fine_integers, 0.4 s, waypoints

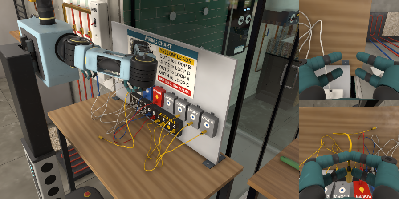R 317 -231 340, -19 0 -98, 0 100 0, 0, tips 19 -4 108, 19 6 108, -19 11 107, -19 -11 107. L 360 340 204, 4 0 -100, 0 100 0, 24, tips 19 20 109, 19 -20 109, -19 -20 109, -19 20 109. Base. Camera -268 -1089 884, 55 68 -49, 78 -62 1
31690,-23082,34005,40,-29467,-29,0,1857,-410,10789,1857,623,10827,-1857,1107,10725,-1857,-1138,10744,36047,34006,20354,22,30993,-49,2372,1854,1999,10946,1857,-1993,10926,-1857,-1996,10919,-1857,1966,10921,0,0,0

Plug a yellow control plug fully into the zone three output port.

37064,-26152,21634,80,-31049,-9,0,1857,806,9675,1857,-1207,9034,-1857,-625,9219,-1857,607,9220,36006,33979,20380,22,30994,-34,2381,1854,1985,10939,1857,-2070,10944,-1857,-1972,10908,-1857,1957,10929,0,-1,-1
